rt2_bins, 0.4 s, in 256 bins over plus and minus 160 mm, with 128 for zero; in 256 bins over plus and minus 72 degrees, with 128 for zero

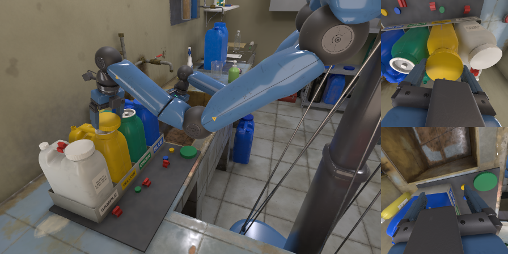R 603 -174 514, 30 3 -96, -95 14 -29, 94. L 668 213 664, 27 1 -96, 26 96 8, 85. Base. Camera 148 698 1039, 33 -78 -53, -93 -38 -1

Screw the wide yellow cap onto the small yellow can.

0 128 128 128 128 128 128 0 132 127 123 128 135 128 51 128 128 128
